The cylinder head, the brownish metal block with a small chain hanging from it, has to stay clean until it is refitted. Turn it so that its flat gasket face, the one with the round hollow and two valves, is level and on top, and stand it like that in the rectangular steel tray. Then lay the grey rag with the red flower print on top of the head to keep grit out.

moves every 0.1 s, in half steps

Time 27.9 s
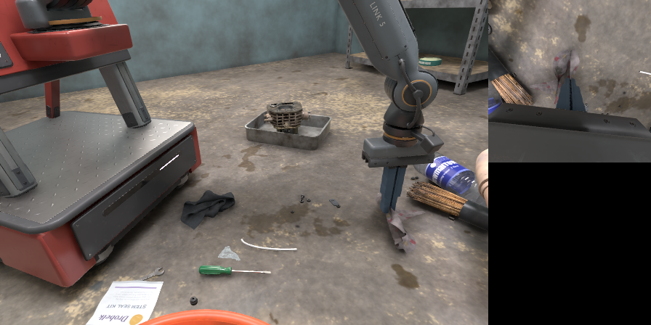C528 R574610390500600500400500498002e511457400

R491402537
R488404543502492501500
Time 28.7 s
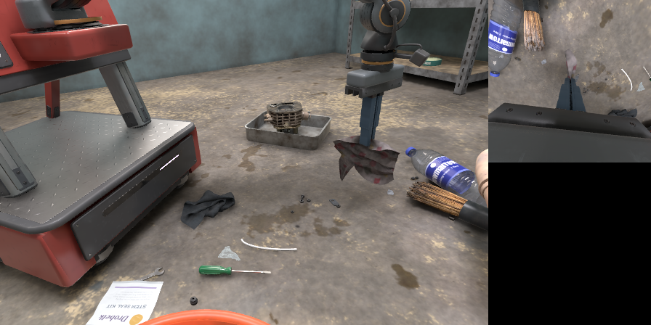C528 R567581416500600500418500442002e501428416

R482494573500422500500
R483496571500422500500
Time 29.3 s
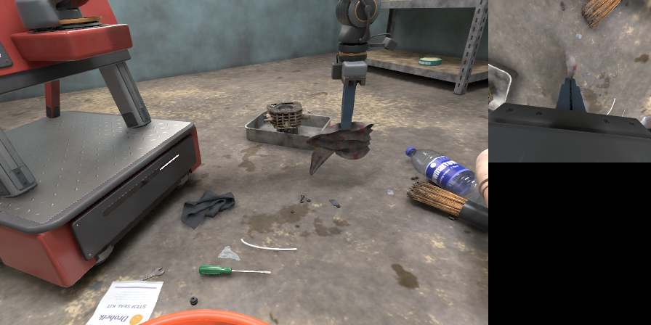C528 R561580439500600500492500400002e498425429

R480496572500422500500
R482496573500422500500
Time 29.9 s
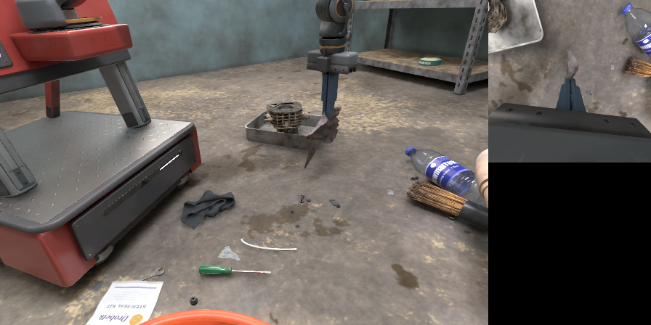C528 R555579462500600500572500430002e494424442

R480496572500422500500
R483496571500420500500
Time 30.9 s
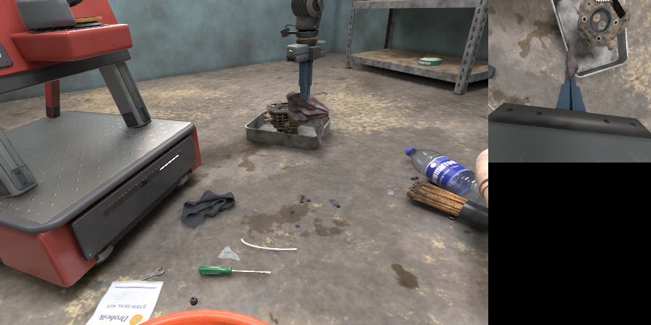C528 R545577500499600500577500564002e487426463

R482496573501422498500
R480496572500422500500
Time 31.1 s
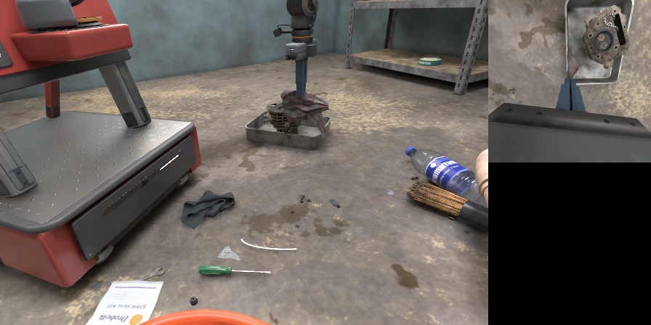C528 R543576508500600500555500583002e485427467

R481496570500422500500
R482496566502426501500
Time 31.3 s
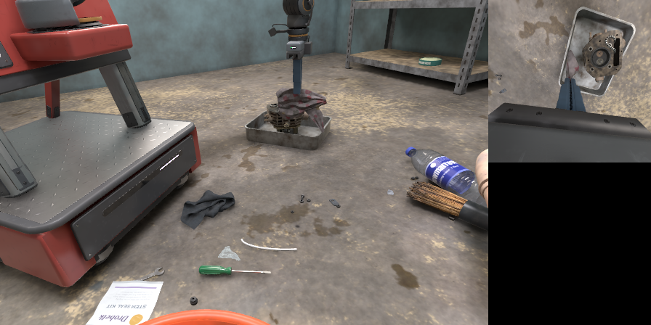C528 R541576516500600500529500596002e483428471

R484496558502434501500
R490496544503452499500
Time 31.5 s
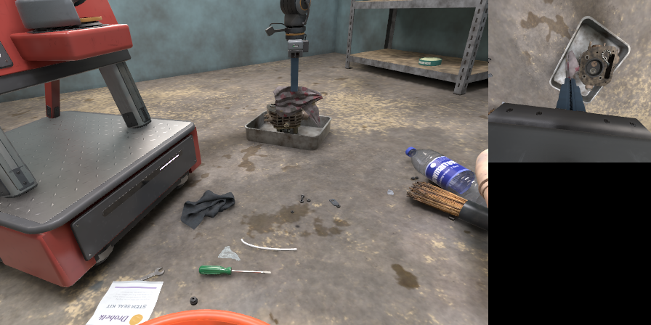C528 R539576522499600500507500600002e482429475

R493500525501470498500
R496500514500484500500
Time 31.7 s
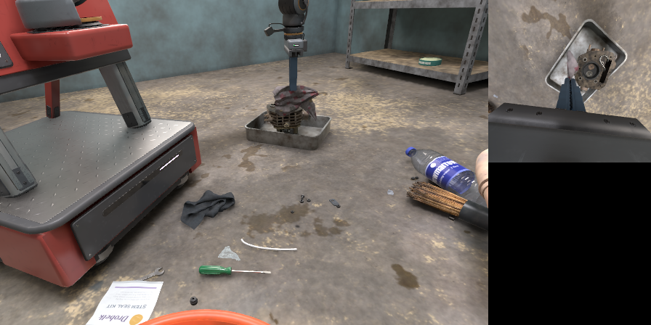C528 R539576524500600500498500600002e481430476

R497500507500492500500
hold
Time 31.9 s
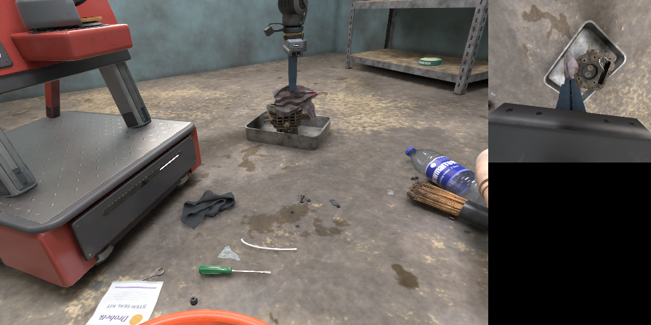C528 R538576524500600500496500600002e481430476

hold
hold
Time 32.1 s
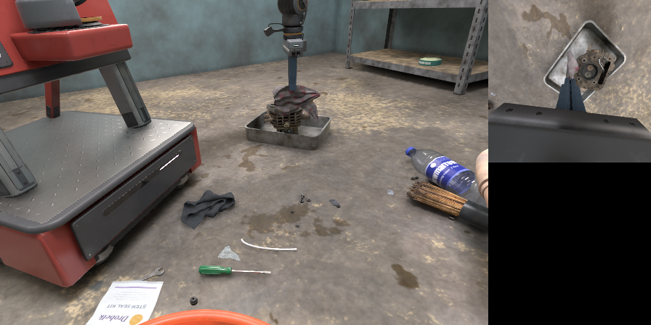C528 R538576524500600500496500600002e481430476

hold
hold
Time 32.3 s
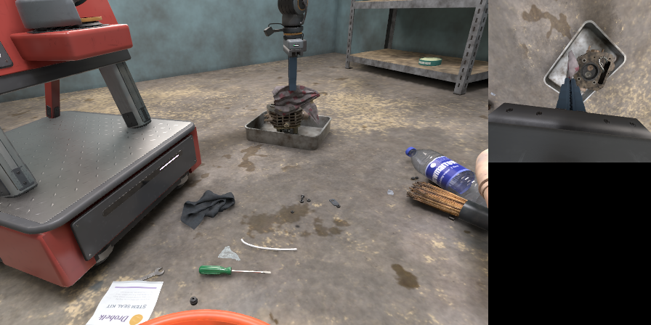C528 R538576524500600500496500600002e481430476

hold
hold
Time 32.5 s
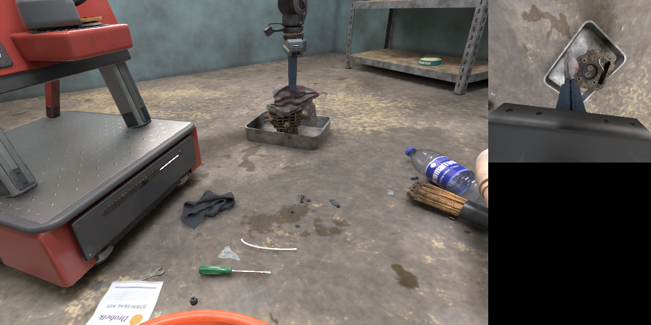C528 R539576524500600500496500600002e481430476

hold
hold
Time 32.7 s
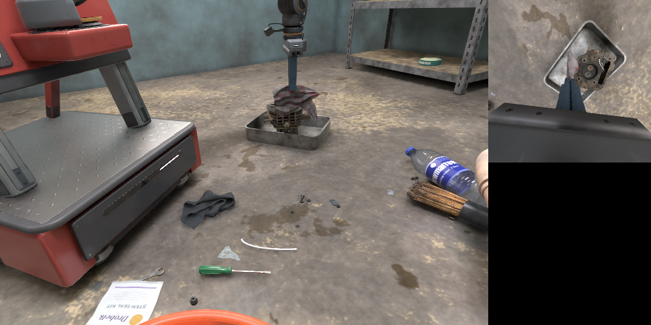C528 R539576524500600500496500600002e481430476

hold
hold
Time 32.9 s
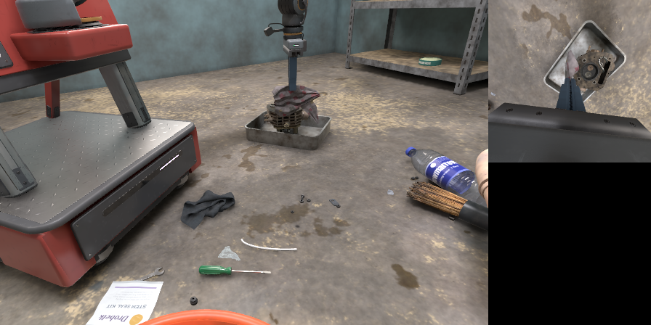C528 R539576524500600500496500600002e481430476

R497514518
R495530537
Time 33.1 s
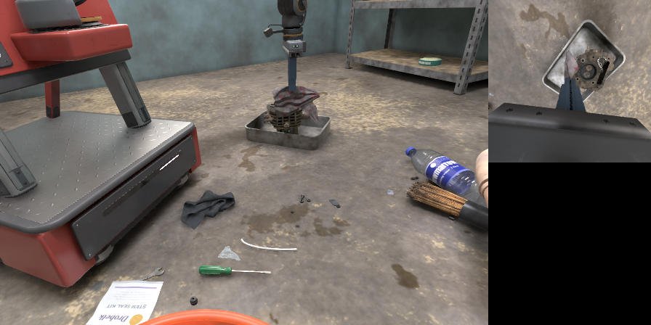C528 R538578527499600500496500600002e481431477

R491542551
R491544557
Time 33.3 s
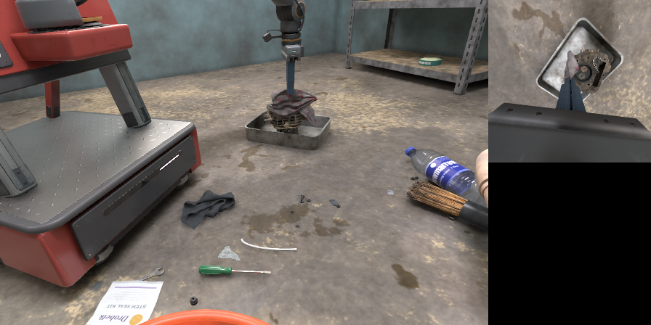C528 R537582533499600500496500600002e481436481

R493542556
R494538554
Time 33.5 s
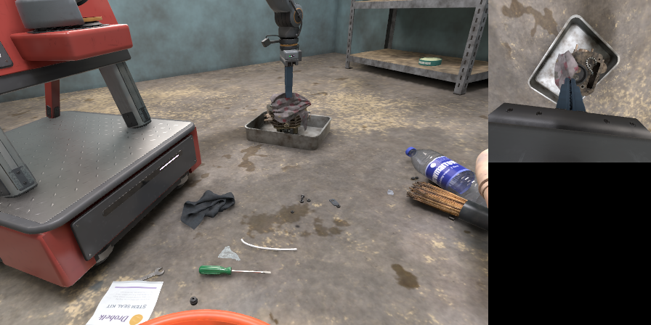C528 R537587539500600500496500600002e481442485

R495532552
R497528549
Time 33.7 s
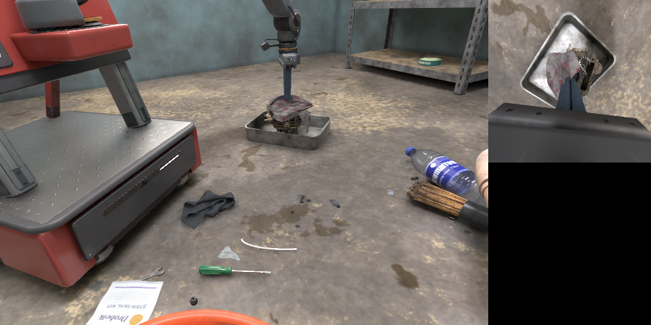C528 R536590544500600500496500600002e481447488

R497526547
R497524542
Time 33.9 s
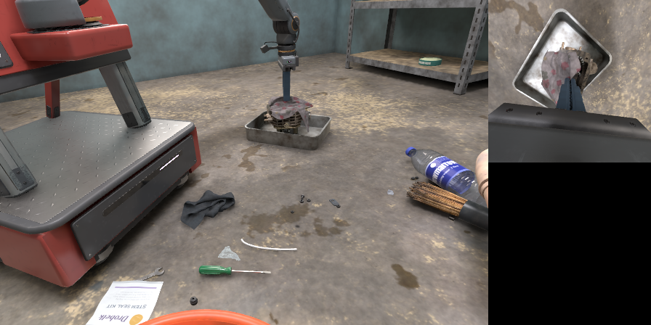C528 R536593549500600500496500600002e481452490

R498520540
R498518534
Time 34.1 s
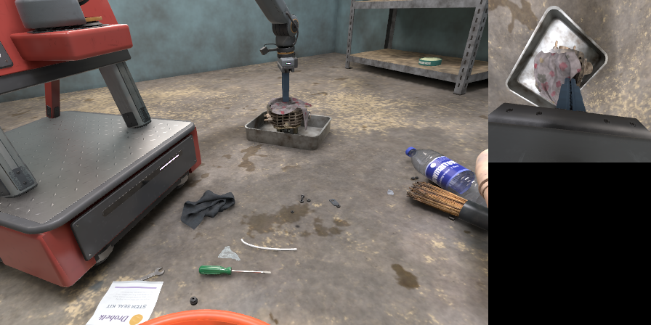C528 R536595553500600500496500600002e480456493

R498512519
hold
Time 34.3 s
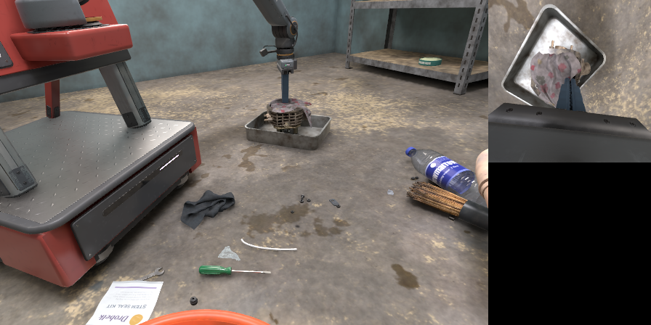C528 R535596554500600500496500600002e480459494

hold
hold
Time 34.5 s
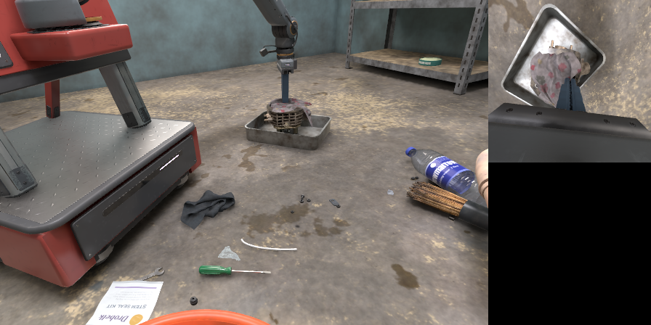C528 R535596554500600500496500600002e480459494

hold
R500498500500500500524
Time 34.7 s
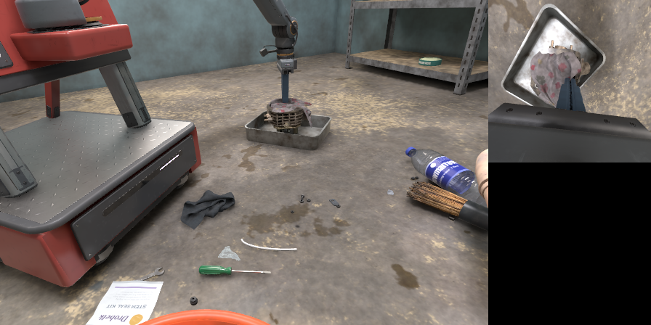C528 R536596554500600500496500600002e480459494

hold
hold
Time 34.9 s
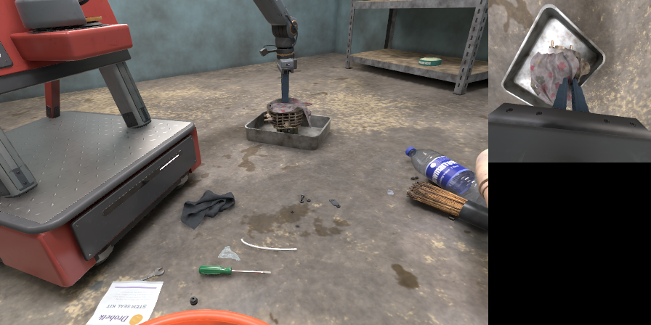C528 R535596555500600500496500600021e480459494

hold
hold
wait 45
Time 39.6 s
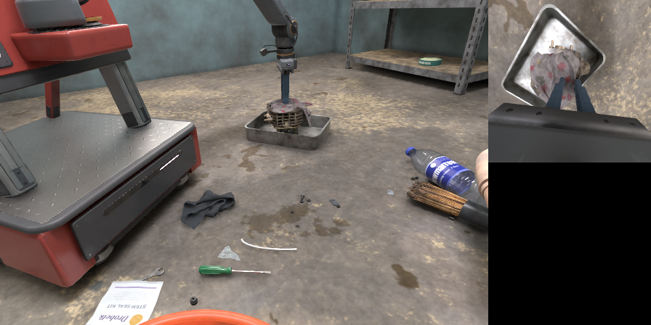C528 R535596555500600500496500600026e480459494

R500492500
R502476501
